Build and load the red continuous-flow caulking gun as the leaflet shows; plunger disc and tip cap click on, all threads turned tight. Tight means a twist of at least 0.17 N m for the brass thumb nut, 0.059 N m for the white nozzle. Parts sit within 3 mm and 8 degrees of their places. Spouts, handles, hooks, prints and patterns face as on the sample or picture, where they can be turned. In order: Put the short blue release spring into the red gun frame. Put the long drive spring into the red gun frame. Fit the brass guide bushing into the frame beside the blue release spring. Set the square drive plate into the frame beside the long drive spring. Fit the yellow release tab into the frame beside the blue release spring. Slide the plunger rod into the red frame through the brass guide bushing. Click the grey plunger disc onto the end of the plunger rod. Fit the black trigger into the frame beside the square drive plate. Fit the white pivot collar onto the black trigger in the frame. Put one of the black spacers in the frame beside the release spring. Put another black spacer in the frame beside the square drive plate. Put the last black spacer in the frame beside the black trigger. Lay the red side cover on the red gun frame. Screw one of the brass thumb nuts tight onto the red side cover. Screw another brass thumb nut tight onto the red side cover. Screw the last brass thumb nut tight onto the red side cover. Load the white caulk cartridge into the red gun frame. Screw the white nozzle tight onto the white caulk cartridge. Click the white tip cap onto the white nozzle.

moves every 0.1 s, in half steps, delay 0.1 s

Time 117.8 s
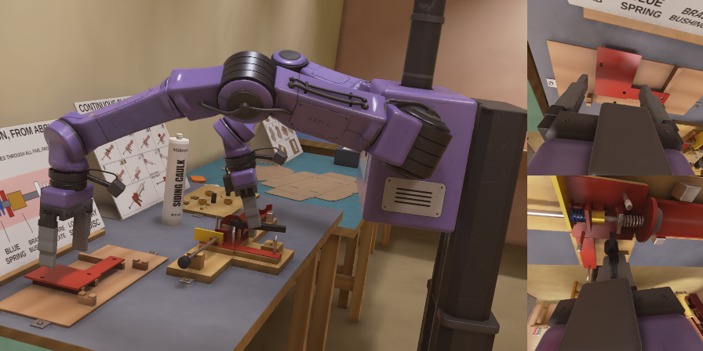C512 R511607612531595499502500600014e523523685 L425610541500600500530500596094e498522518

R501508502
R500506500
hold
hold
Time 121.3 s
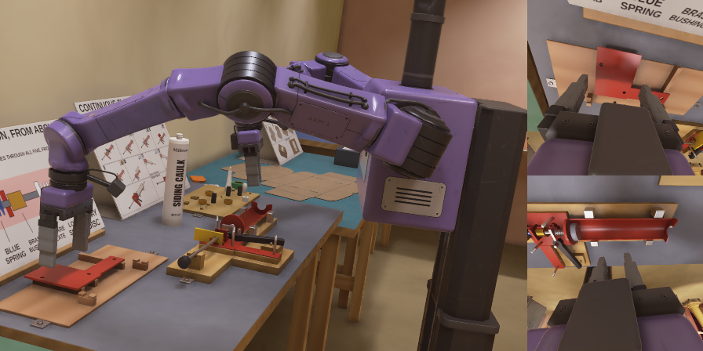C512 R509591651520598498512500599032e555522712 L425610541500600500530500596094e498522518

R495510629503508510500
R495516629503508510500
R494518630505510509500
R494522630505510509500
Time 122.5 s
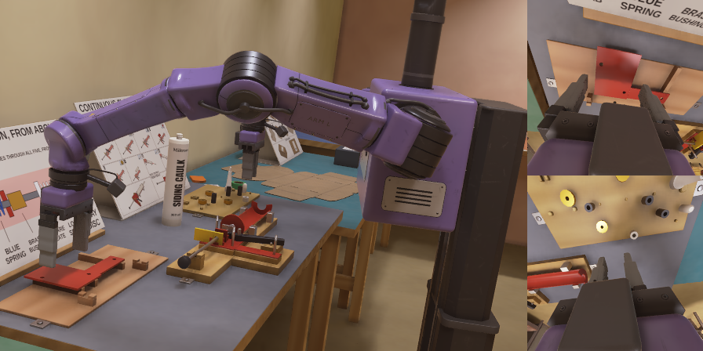C512 R506602714502600499528500596032e588541720 L425610541500600500530500596094e498522518

R498544548
R500526526
hold
R500504503
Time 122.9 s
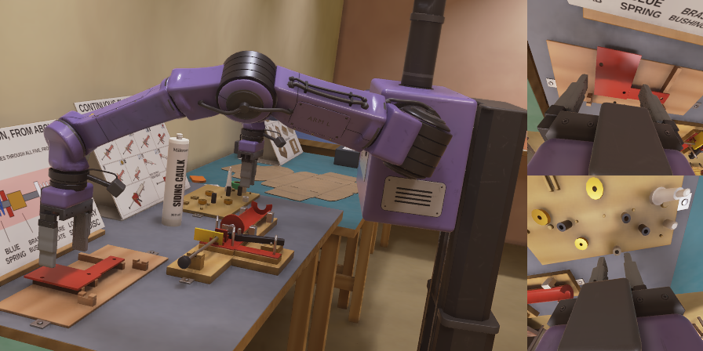C512 R506610723500600499529501596032e588542720 L425610541500600500530500596094e498522518

hold
hold
hold
hold
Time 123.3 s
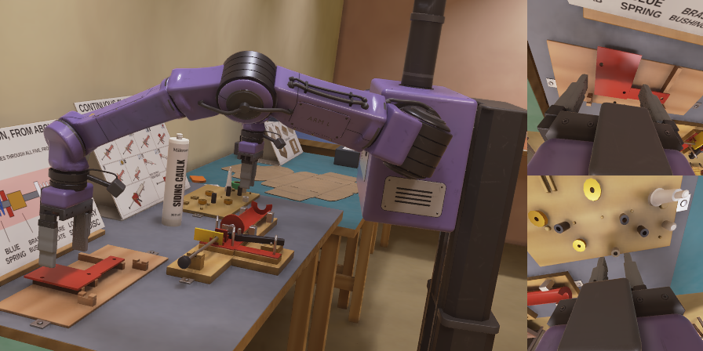C512 R505611724500600500529500596032e588542720 L425610541500600500530500596094e498522518

R500506500
R500514500
R500530500500502500500
R500542500
R500544500
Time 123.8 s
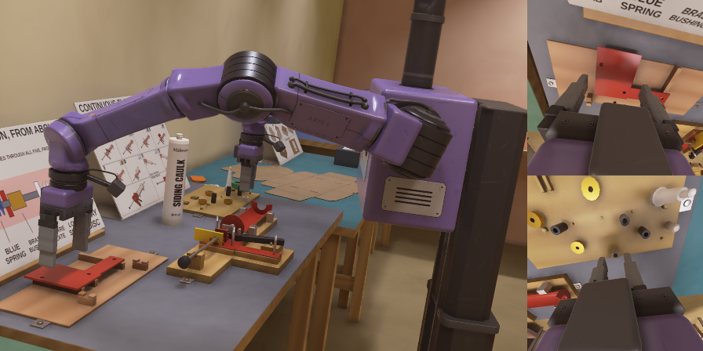C512 R505614724500600500530500595032e588542720 L425610541500600500530500596094e498522518

R503540500
R500526500
R500516500
hold
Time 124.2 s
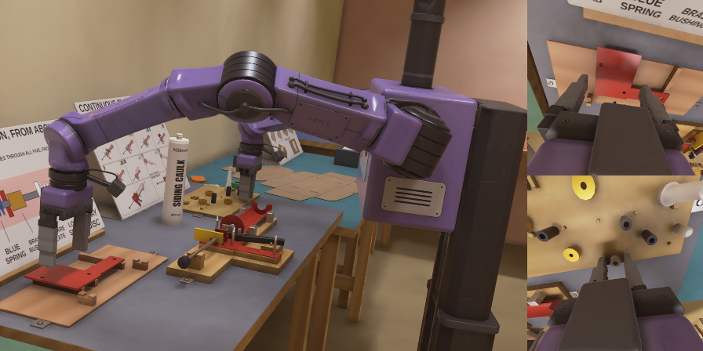C512 R505620724500600500530500595032e586541720 L425610541500600500530500596094e498522518

hold
hold
R502500499500500500481
hold
hold
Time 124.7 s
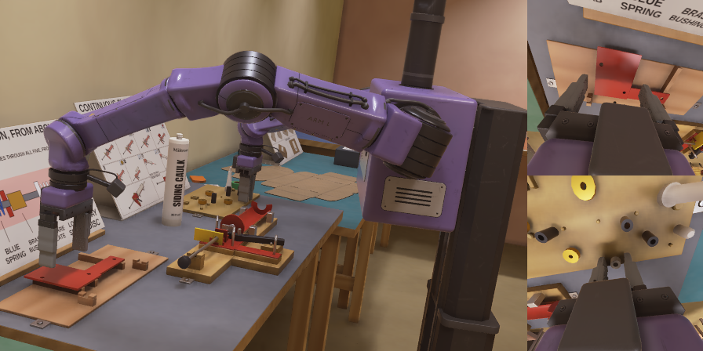C512 R505621724500600500530500595028e586541720 L425610541500600500530500596094e498522518

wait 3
R500490500500500500496
R500480497
R498456488
R500438474
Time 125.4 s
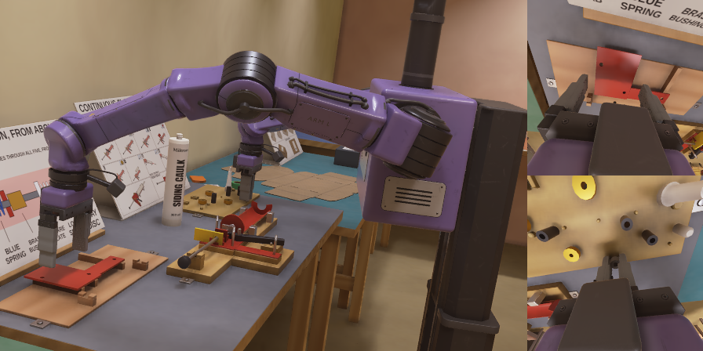C512 R506620724500600500530500595016e586541720 L425610541500600500530500596094e498522518

R499426449
R498426426
R497434406
R499448392
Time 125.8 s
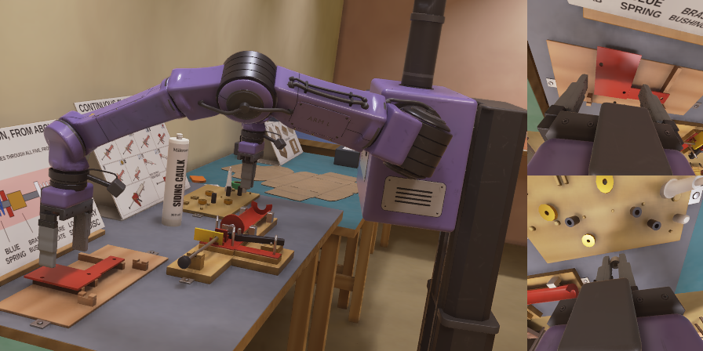C512 R505608717499600500530500595016e589542720 L425610541500600500530500596094e498522518

R497458380
R497468375
R496474370
R498478369
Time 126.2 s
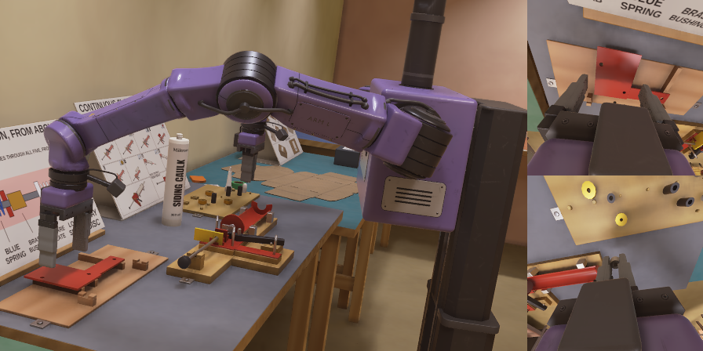C512 R505600697500600501530500595016e585540720 L425610541500600500530500596094e498522518

R497484368
R498488366e424458490
R497492368e412456482
R498494366e406456474
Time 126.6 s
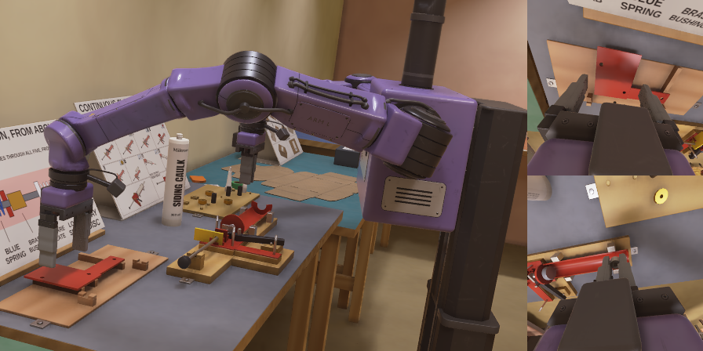C512 R504597675500600501530499595016e575532719 L425610541500600500530500596094e498522518

R497498365e398452465
R497500365e396450456
R497506365e390454443
R496508363e388460431
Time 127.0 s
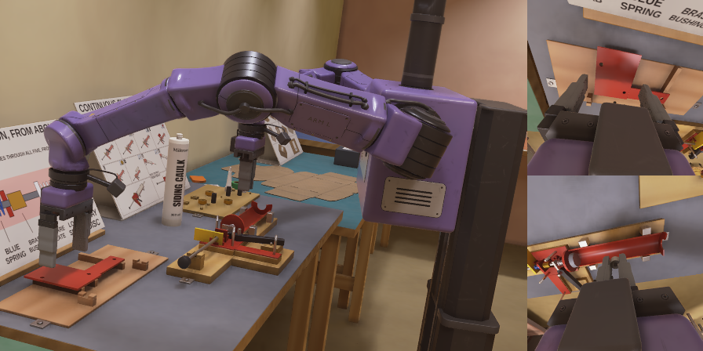C512 R504596652500600501530499595016e558524714 L425610541500600500530500596094e498522518

R496516363e387466417
R496520363e391478409
R496530373e401490406
R496538386e414504413
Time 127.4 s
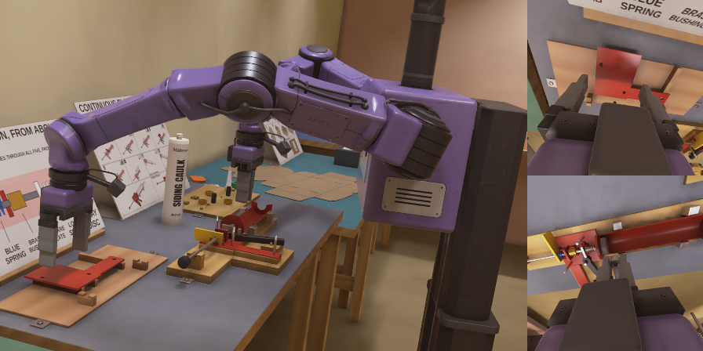C512 R503598630500600501530499595016e538518701 L425610541500600500530500596094e498522518

R498540416
R498534444
R500522472
hold
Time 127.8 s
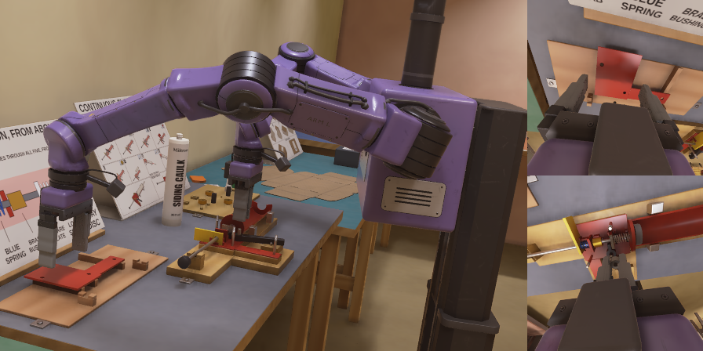C512 R503605614500600501530499595016e526518688 L425610541500600500530500596094e498522518

hold
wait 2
R500502500
R498504501
R498508501
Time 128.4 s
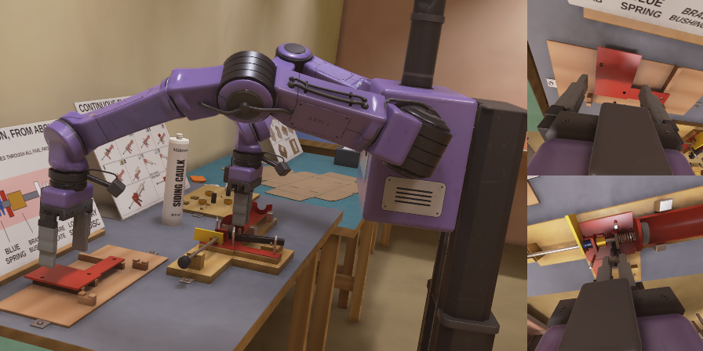C512 R502606612500600500530500595016e525519686 L425610541500600500530500596094e498522518

R498510501
R500512500
R500512500
hold
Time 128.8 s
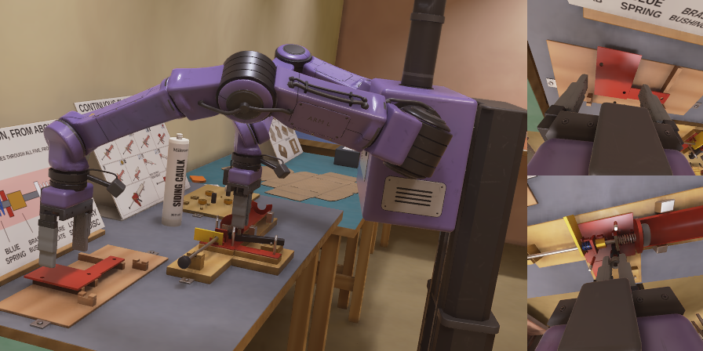C512 R502608612500600500530500595016e524520686 L425610541500600500530500596094e498522518

R500506500
hold
hold
hold
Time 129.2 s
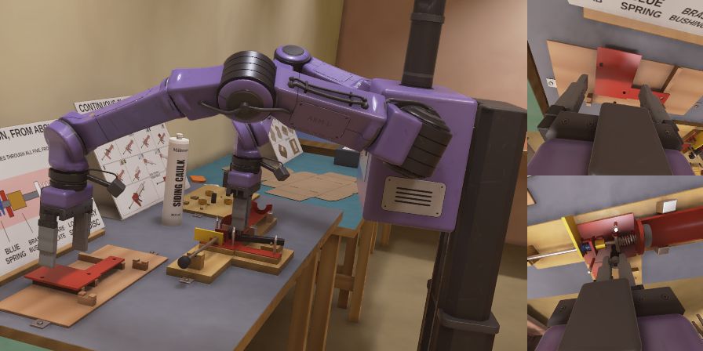C512 R502609612500600500530500595016e524520686 L425610541500600500530500596094e498522518

R500504500
R500506500
R500510500
R500510500
R500510500
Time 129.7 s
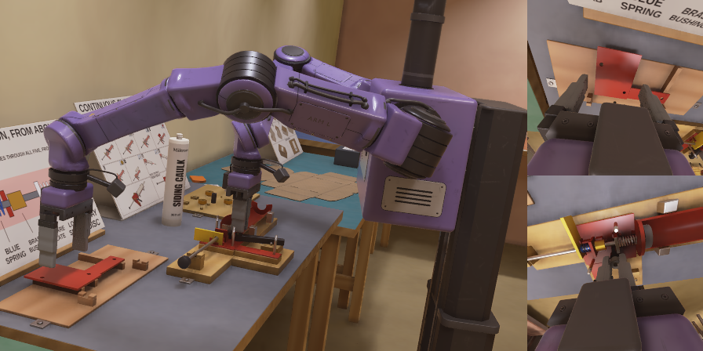C512 R502610612500600500530500595016e524521686 L425610541500600500530500596094e498522518

hold
R500504500
hold
hold
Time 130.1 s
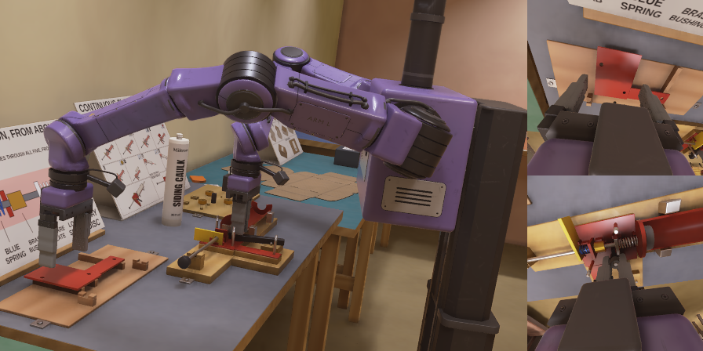C512 R502611612500600500530500595016e524521686 L425610541500600500530500596094e498522518

hold
R502500499500500500510
R502500499500500500506
hold
hold
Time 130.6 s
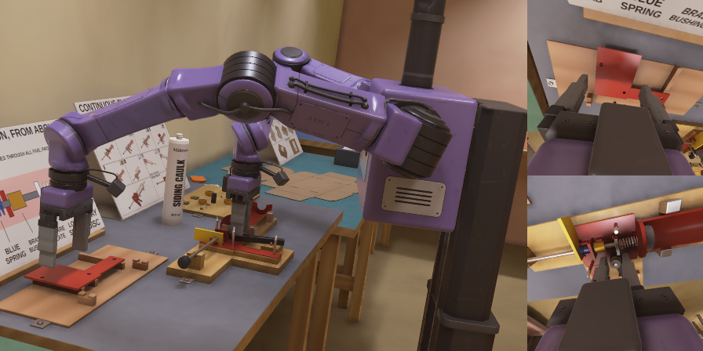C512 R502611612500600500530500595023e523521686 L425610541500600500530500596094e498522518

R500498500
R500490503e504502505
R498478504
R499460514
R495444528
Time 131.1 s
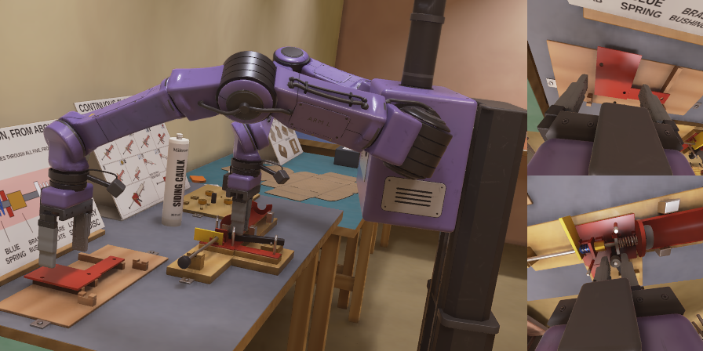C512 R502610612500600500530500595022e524521686 L425610541500600500530500596094e498522518

R489438556e547478550
R484442578e561488567
R479456600e571502576
R478470612500498500506e575510575
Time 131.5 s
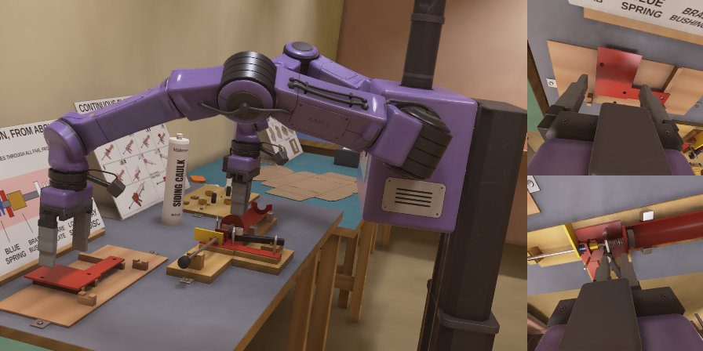C512 R501600620500600500530500595022e531517694 L425610541500600500530500596094e498523518

R477482620e579516570
R477488623e578522563
R475496627e577526555
R475498627e570532546
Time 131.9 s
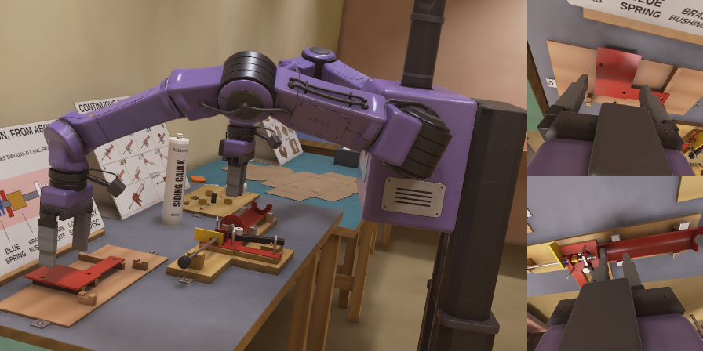C512 R497596640499600499530501596028e545520706 L425610541500600500530500596094e498523518

R474504628e569532542
R474506628e562532534
R474510628e553532526
R475512627
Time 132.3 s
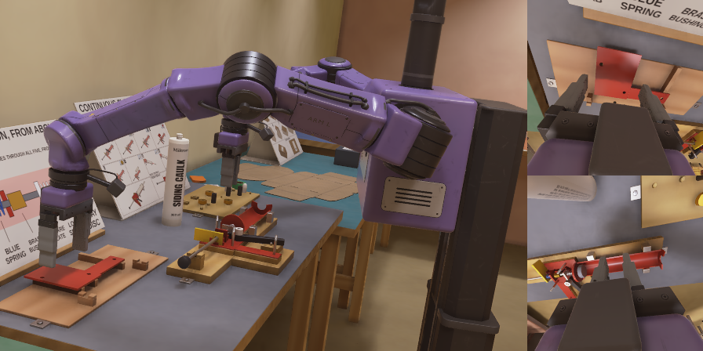C512 R493596661499600499529501596028e557525714 L425610541500600500530500596094e498522518

R475516627
R475518627
R476522624
R476526619
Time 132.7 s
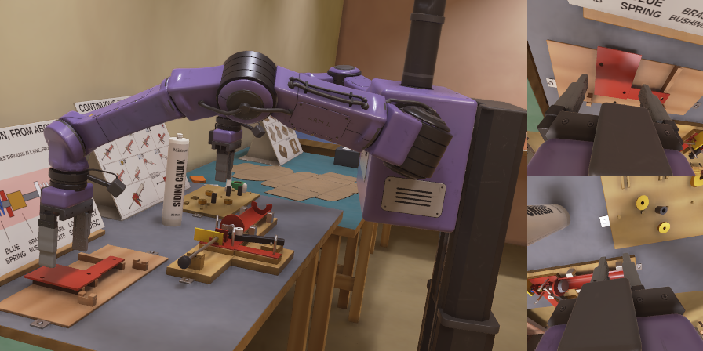C512 R488598683500600499529501596028e564529717 L425610541500600500530500596094e498522518

R478534612
R481538602
R483536579
R488530554
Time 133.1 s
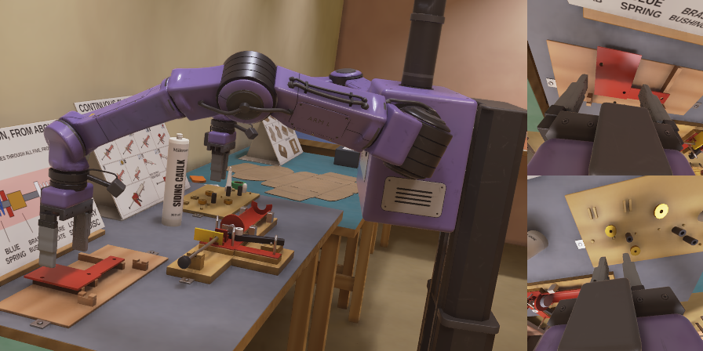C512 R485603702500600499529501596028e565531717 L425610541500600500530500596094e498522518

R495520528
hold
R500502503
hold
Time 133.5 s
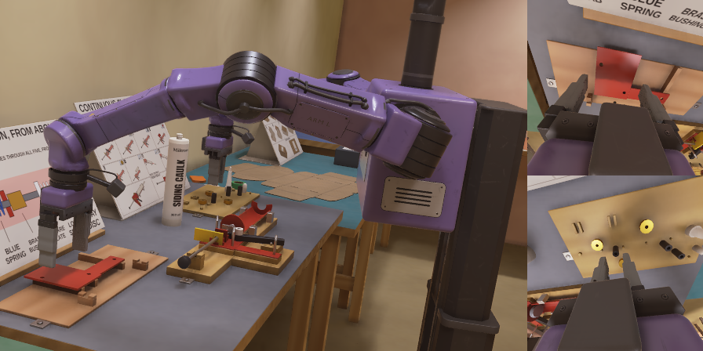C512 R483608710500600499529501596028e564532717 L425610541500600500530500596094e498522518

hold
R500506500
R500516500
R502532499
R500542500500502500500e492516499
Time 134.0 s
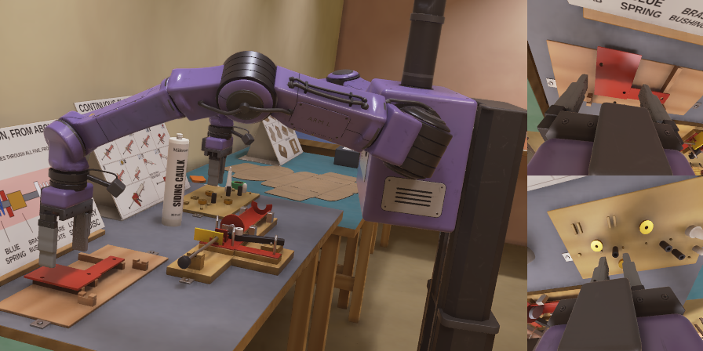C512 R483609710500600500529500596028e564532717 L425610541500600500530500596094e498522518

R500544500e490512498
R500538500e490510498
R500526500e494508499
R500514500e497508500
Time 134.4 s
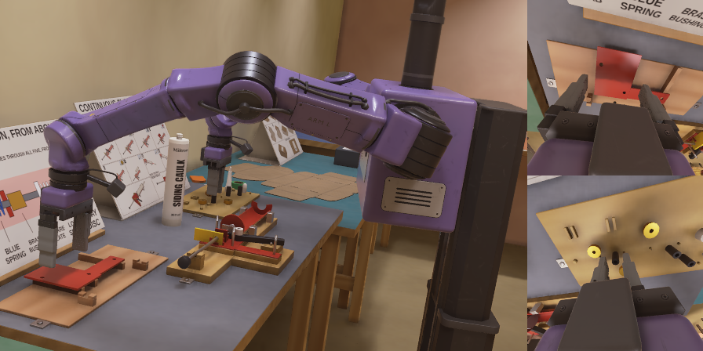C512 R483616710500600500530500595028e562534717 L425610541500600500530500596094e498523518

R502506499e500502500
hold
R500500500
R500500500500500500482
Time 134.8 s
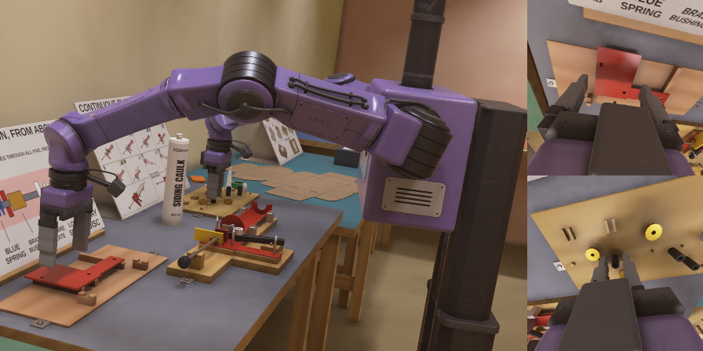C512 R483618710500600500530500595028e562535717 L425610541500600500530500596094e498522518

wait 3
R500500500500500500497
R500500500500500500506
hold
hold
R500492500
R500482497
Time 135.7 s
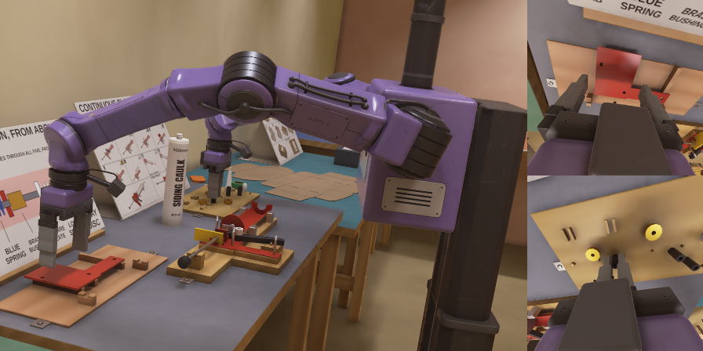C512 R483618710500600500530500595013e562535717 L425610541500600500530500596094e498522518

R502460490
R503442479
R507428458
R510426437
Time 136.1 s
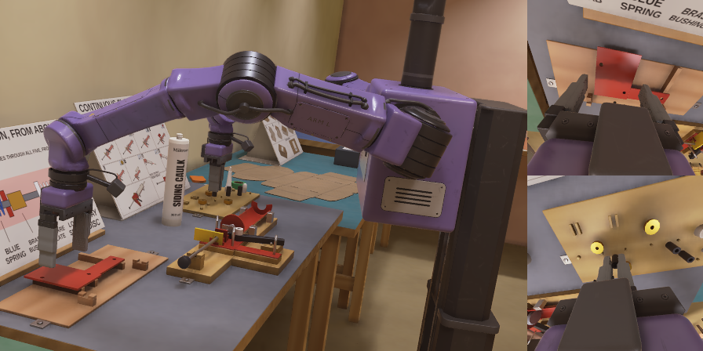C512 R483611708499600500530500595013e564533717 L425610541500600500530500596094e498522518

R514436410
R517448395
R518460381e485486494
R519470375
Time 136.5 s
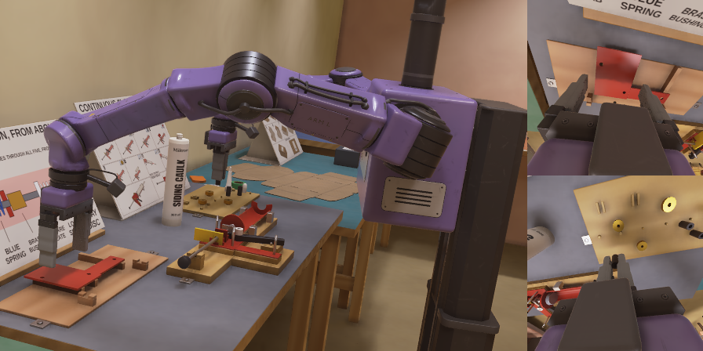C512 R486600693499600500530500595013e565530717 L425610541500600500530500596094e498522518

R520478374
R519482373
R520486374
R520490374e442476470
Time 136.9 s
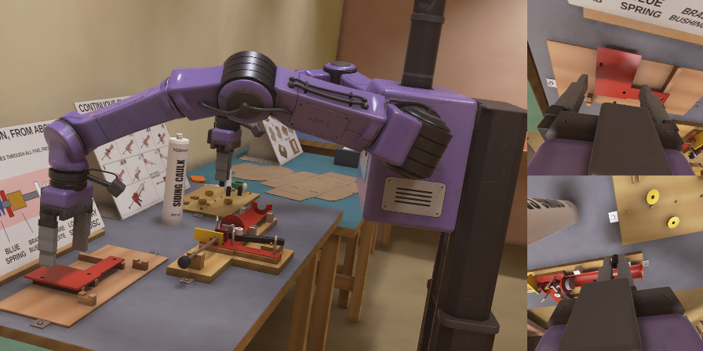C512 R489596671499600500530500595013e560527715 L425610541500600500530500596094e498522518

R520494374
R519498373
R519500373
R519502373e426472442
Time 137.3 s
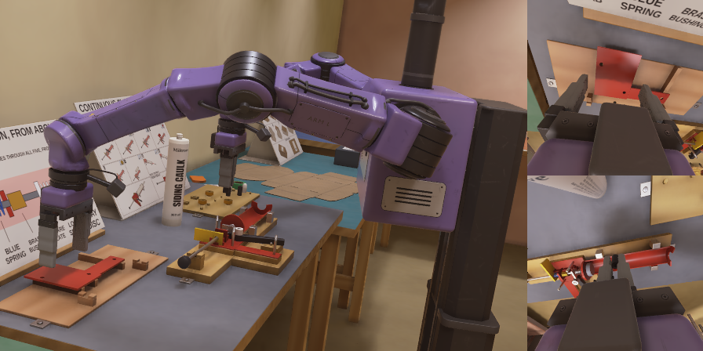C512 R492595650500600500530500595013e550522710 L425610541500600500530500596094e498522518

R519502373e425474435
R520504371e424480428
R519506370e424480418
R519510370e426484411
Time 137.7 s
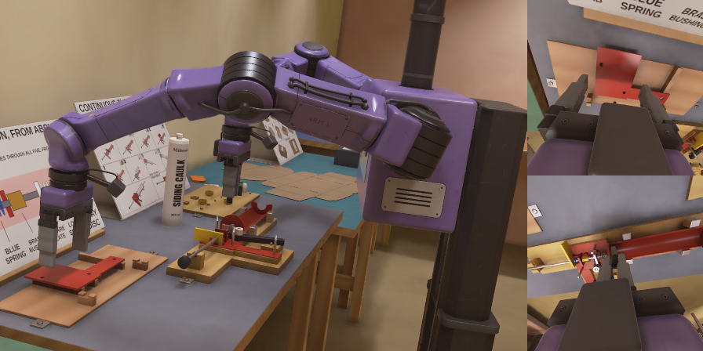C512 R495595628500600501530500595013e537517699 L425610541500600500530500596094e498522518

R519512375e432488406
R518514384e440494409
R513512409e457498426
R507510437e471502446
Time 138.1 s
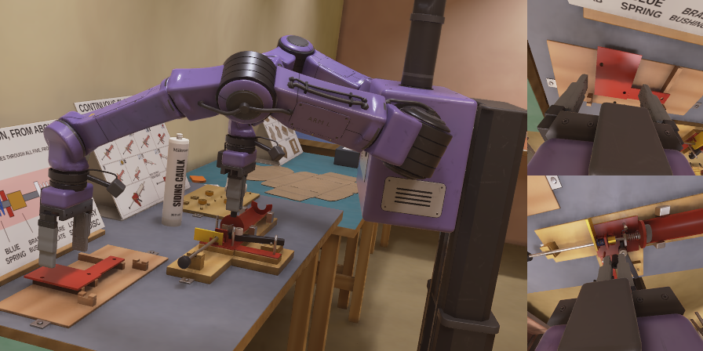C512 R499598607500600501530499595013e525514683 L425610541500600500530500596094e498522518

R503506466e485502473
Re494502489
hold
hold
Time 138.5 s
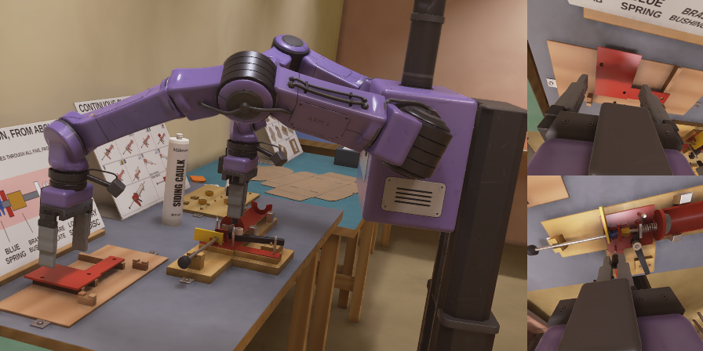C512 R499599601500600500530500595013e521514676 L425610541500600500530500596094e498522518

hold
R500502500
R500504500
R501508502
R501510502
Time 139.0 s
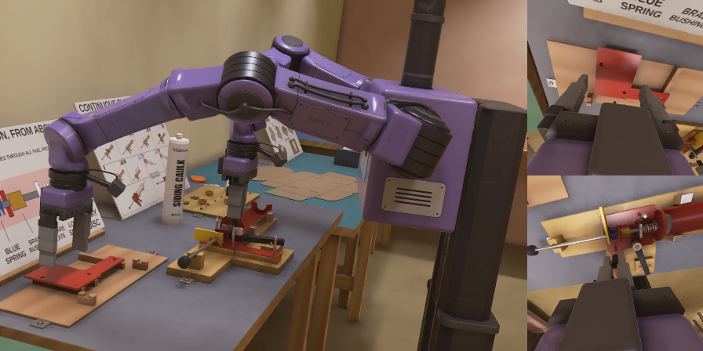C512 R499599601500600500530500595013e521514676 L425610541500600500530500596094e498522518

R501510502
R500510500
R500508500
R500506500
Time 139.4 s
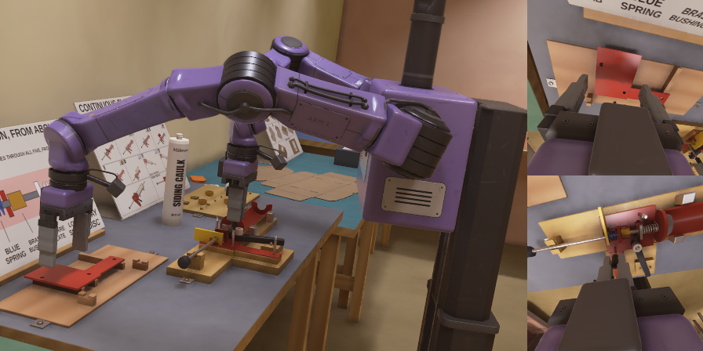C512 R499601601500600500530500595013e520515676 L425610541500600500530500596094e498522518

hold
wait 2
R500508500
R500518500
R500532500
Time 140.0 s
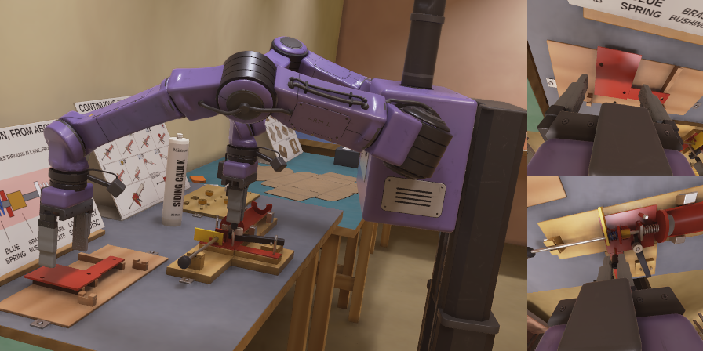C512 R499602601500600500530500595013e520515676 L425610541500600500530500596094e498522518

R500540500e489526493
R500542500e490528498
R500538500
R500528500
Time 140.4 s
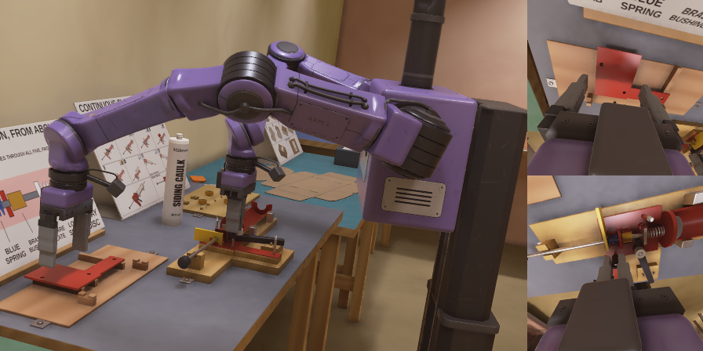C512 R499608601500600500530500595013e519519675 L425610541500600500530500596094e498522518

R500518500
hold
hold
hold
